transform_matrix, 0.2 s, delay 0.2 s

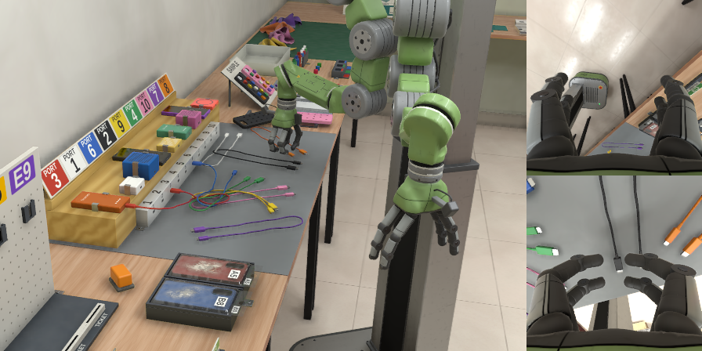R 173 -398 59, 0 0 -100, -75 -66 0, 26, tips 18 -21 131, 18 21 131, -18 21 131, -18 -21 131. L 249 578 255, 0 0 -100, 100 10 0, 126, tips 18 74 147, 18 -74 147, -18 -74 147, -18 74 147. Base. Camera 847 1561 893, -27 -87 -41, -96 28 3
right matrix: 0.664 -0.748 0.000 0.173 -0.748 -0.664 -0.004 -0.398 0.003 0.003 -1.000 0.059; gripper: 0.026; thumb: 0.018 -0.021 0.131; index: 0.018 0.021 0.131; middle: -0.018 0.021 0.131; ring: -0.018 -0.021 0.131
left matrix: -0.100 0.995 0.001 0.249 0.995 0.100 -0.001 0.578 -0.001 0.001 -1.000 0.255; gripper: 0.126; thumb: 0.018 0.074 0.147; index: 0.018 -0.074 0.147; middle: -0.018 -0.074 0.147; ring: -0.018 0.074 0.147
base: 0.000 0.000 0.000

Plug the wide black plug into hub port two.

right matrix: 0.785 -0.620 0.000 0.168 -0.620 -0.785 -0.005 -0.396 0.003 0.003 -1.000 0.039; middle: -0.018 0.021 0.130; ring: -0.018 -0.022 0.131
